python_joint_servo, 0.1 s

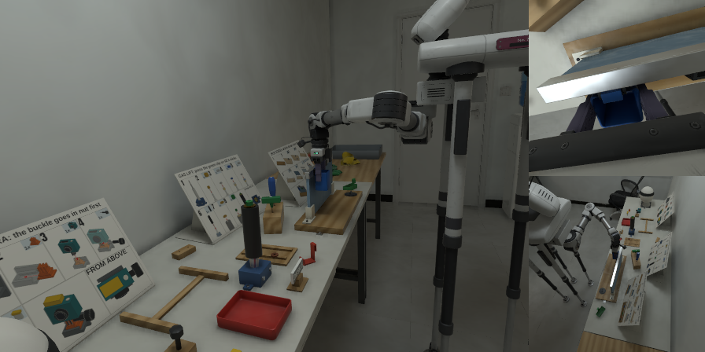R joints -83 106 87 131 76 81 -47, 586 98 193, 0 -1 -100, -1 -100 1, 55. Torso joints 659. Base. Camera 259 1381 517, 40 -89 -23, -92 -39 -7
arm.servo_j([-1.449, 1.857, 1.526, 2.282, 1.320, 1.409, -0.812])
arm.gripper.move(0.055)
torso.move(0.659)
base.move(0.000, 0.000, 0.000)

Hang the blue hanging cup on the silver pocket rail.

arm.servo_j([-1.449, 1.856, 1.528, 2.281, 1.319, 1.410, -0.812])
arm.gripper.move(0.067)
